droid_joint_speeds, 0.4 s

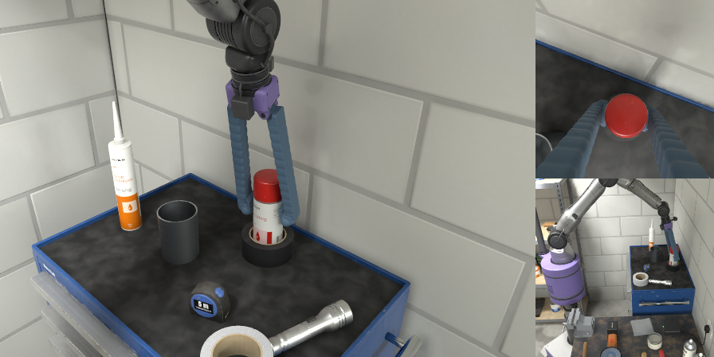R joints 43 39 90 6 36 -17, 675 -574 118, 23 -13 -96, -50 -87 0, 66. Torso joints 286. Camera -143 -500 650, 87 -7 -49, -7 -100 2

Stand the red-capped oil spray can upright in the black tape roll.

[0.00, 0.04, 0.02, 0.01, -0.07, -0.01, 0.70, 0.000]
